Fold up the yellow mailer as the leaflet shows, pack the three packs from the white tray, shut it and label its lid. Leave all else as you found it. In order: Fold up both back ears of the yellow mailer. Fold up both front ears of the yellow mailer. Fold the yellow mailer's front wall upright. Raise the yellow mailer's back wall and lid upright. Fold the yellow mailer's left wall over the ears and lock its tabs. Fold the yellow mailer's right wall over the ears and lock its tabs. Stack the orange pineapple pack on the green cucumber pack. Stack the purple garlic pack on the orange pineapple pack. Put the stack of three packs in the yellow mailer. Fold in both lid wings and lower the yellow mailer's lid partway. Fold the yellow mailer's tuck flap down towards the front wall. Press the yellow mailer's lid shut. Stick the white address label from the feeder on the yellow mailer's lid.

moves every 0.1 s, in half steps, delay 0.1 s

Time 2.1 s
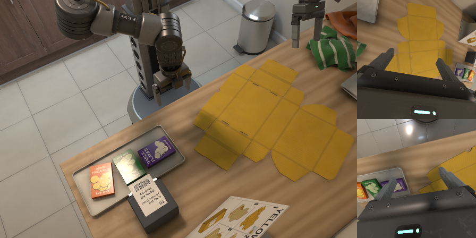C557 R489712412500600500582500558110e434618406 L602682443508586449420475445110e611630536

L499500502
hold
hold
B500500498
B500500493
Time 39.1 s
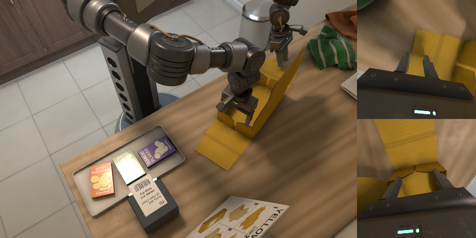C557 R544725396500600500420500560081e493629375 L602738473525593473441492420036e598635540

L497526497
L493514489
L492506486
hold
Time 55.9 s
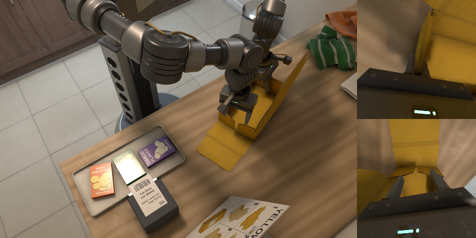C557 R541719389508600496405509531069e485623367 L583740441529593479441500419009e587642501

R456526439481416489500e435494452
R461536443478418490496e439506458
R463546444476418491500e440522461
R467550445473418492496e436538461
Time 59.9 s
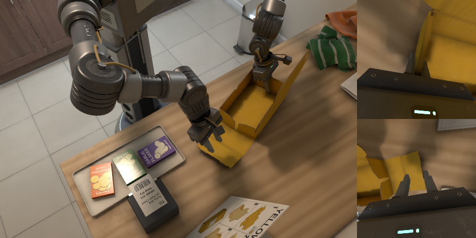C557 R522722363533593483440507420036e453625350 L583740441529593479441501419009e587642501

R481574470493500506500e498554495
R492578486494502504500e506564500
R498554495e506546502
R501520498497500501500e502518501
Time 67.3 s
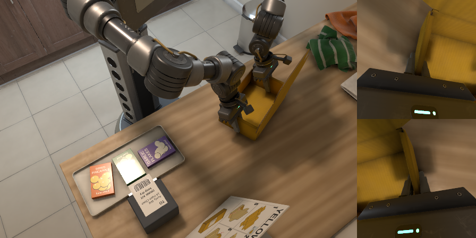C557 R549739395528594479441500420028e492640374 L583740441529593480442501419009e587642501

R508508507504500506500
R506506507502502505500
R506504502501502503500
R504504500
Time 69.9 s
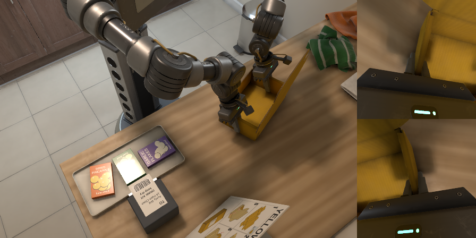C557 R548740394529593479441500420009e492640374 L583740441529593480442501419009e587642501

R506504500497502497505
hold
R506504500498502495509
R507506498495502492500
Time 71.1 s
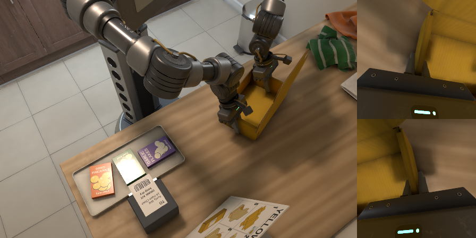C557 R548741394529593478440500420010e492641374 L583740441529593480442500419009e587642501

hold
R508538496
R506530496491500490500
R505518498493500491500
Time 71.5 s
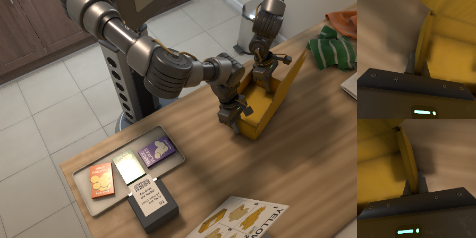C557 R548741394529593479440500420010e492641374 L583740441529593480442500419009e587642501

R507506498494500493500
R505504498496498494500
R507504498
R504506500
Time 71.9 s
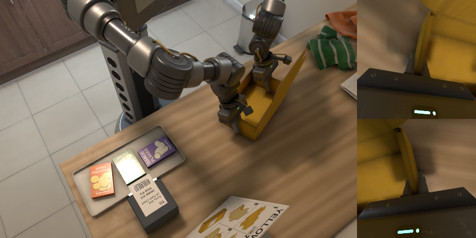C557 R548740394529593479440501420010e492641374 L583740441529593480442501419009e587642501

hold
R504506500497500497500
R504506500497500497540 L503516499499502497531
R502504501497500497540 L502512501
R501502503497500497540 L502508501
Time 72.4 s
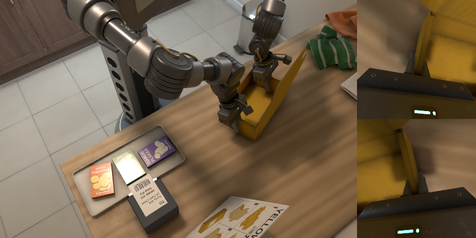C557 R548740394529593478440500420010e492641374 L583740441529593480442501419009e587642501

R501500503497500497540 L502504501
R499496502497500497540 L502498501496500499500
R493470506498498499540 L493478506
R485438512501496503540 L485452512497498497500
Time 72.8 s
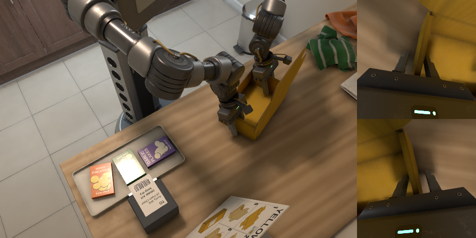C557 R548739395530593478441500420057e491639373 L583740441529594479442500419040e587641502

R470414517503498503500 L474430518498498499500
R454410519504498506500e485424488 L469426525
R434430499506502507500 L475430538501498503500
R417458471506508507500 L486438550505498504500e512442532
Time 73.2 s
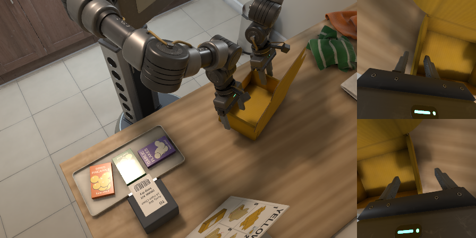C557 R541722398528594481442500418090e487625369 L578726446529593478442499418040e589631505

R404484454509514505500 L494458540
R397500449511518504500 L496484518
R395504448511520506500
R395504448511520506500
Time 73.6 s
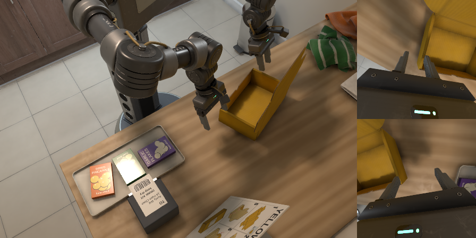C557 R524718390524596483435503424090e474623360 L577719453528594480443500418040e590625508

R398504452509518505500e397500455
R398504454509520505500e394500463
R396504453509520505500e388502469
R395504450509520505500
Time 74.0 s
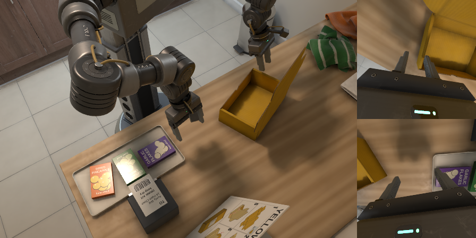C557 R499719379518598488424506436090e445623348 L577719453528594481443500418040e590625508

R397504451508520507500
R397504451508520507500
R398502452508520507500
R398502454508520507500
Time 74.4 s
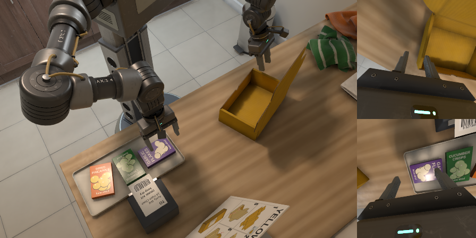C557 R476720368512599492415506448090e417626346 L577719452528594481443500418040e590625508

R398502454508520507500
R397504451506520507500e384512525
R399504450506520507500
R398502452505520508500
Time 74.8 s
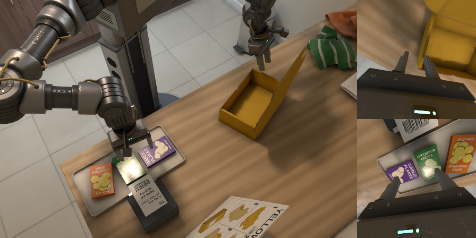C557 R455720358507600496408505461090e393629352 L577719452528594481443500418040e590625508

R397502451505522508500
R400502452505520508500
R429502467504514506500
R469502486
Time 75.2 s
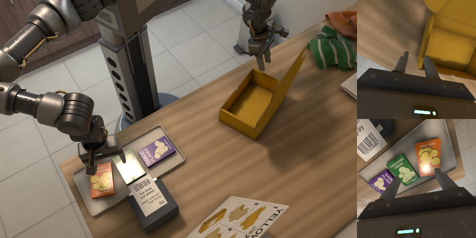C557 R436721349502600500403501474090e378633358 L577719452528594481443500418040e590625508

hold
hold
hold
hold
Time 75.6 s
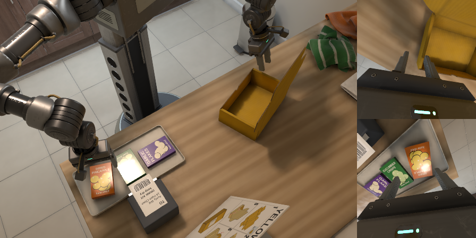C557 R432721347500600500403500477090e376634359 L577719452528594481443500418040e590625508

R498498499 L497498501
R496498499 L497496501
L499498502
L499500502
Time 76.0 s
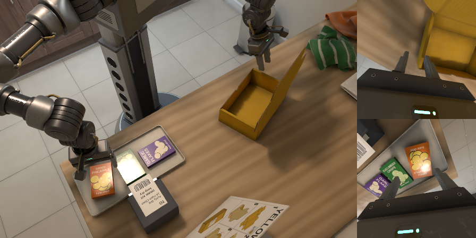C557 R431721347500600500403500477090e375634360 L576719453528594481443500418040e590625508

hold
hold
R493530495
R487562489
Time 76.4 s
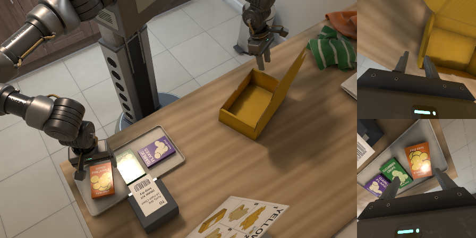C557 R431723346500600500403500477090e376634360 L576719453528594481443500418040e590625508

R485578488
R489576490
R495560496
R498540499
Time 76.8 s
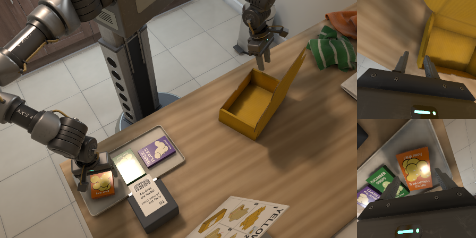C557 R429738344500600501403500477090e379636357 L576719453528594481443500418040e590625508

R500520500
R499508502
hold
R499500502499500502500
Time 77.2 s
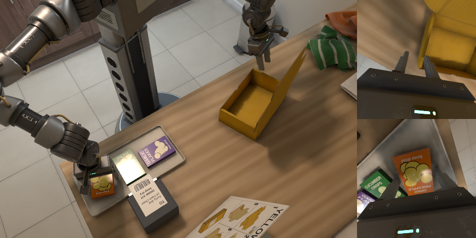C557 R429741344500600500403500477090e380636357 L576719453528594481443500418040e590625508

hold
hold
R500498500500500500497
hold
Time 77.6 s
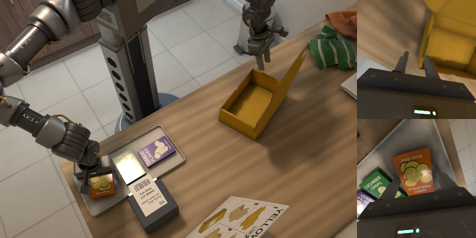C557 R429741345499600500403499477087e381636357 L576719453528594481443500418040e590625508

R500500500500500500497
hold
R500500500500500500497
hold
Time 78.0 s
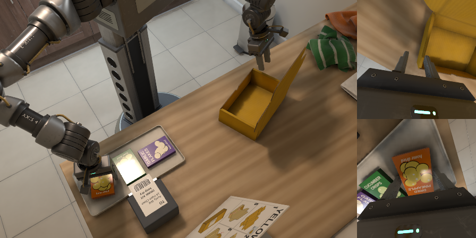C557 R429741345499600500403499477081e381636357 L576719453528594481443500418040e590625508

R500500500500500500497
hold
R500500500500500500497
hold
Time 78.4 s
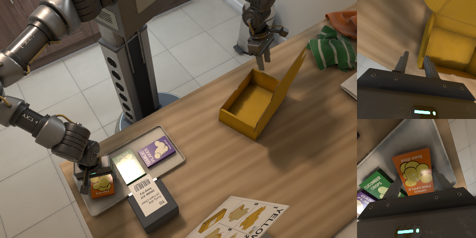C557 R429741344499600500403499477075e381636357 L576719453528594481443500418040e590625508

R500498500500500500497
hold
R502500501500500500497
R502500501500500500497
hold
R499500502500500500497
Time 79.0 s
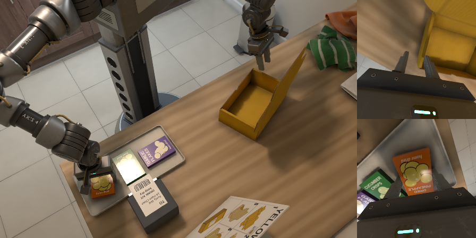C557 R429741345499600500403499477075e381636357 L576719453528594481443500418040e590625508

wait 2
R500496500
R500482500
R502468501
R511460506
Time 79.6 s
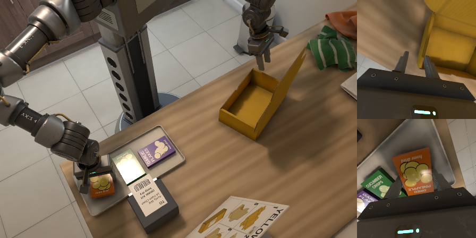C557 R429738344500600500403500477075e379636357 L576719453528594481443500418040e590625508

R517460511
R514474507
R505492504500500500500
hold
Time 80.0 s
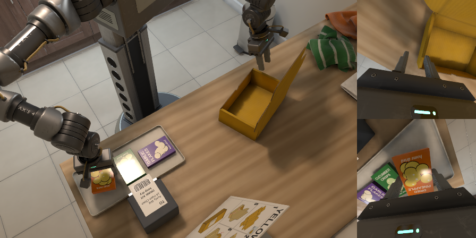C557 R431732346500600500403500477075e379635358 L576719453528594481443500418040e590625508

hold
R534500519500484500500
R569498538500466500500
R587498547500460500500e576500467 Le500498500
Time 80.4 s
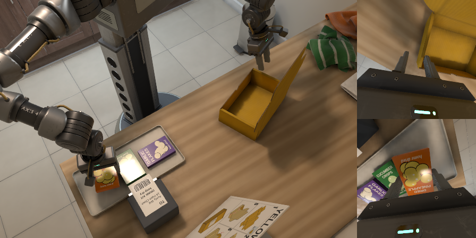C557 R438732350500600500406500465075e385634354 L576718453528594481443500418040e590625508

R579502544500462500500
R554518533500470500500
R528528517500480500500
R508522507501490498500
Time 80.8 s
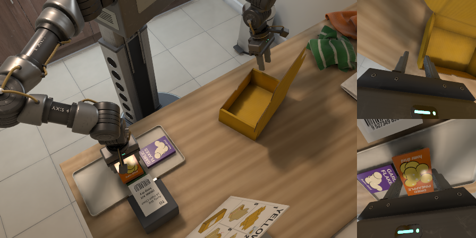C557 R450735356499600499415499447075e397635350 L577719453528594481443500418040e590625508

R501508503
R500500500500500500500
hold
hold
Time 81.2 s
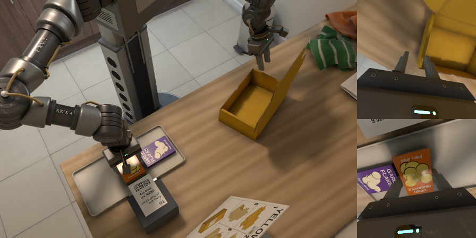C557 R451737357500600500417500444075e399636349 L576719453528594481443500418040e590625508

R500500500500500500515
hold
hold
hold
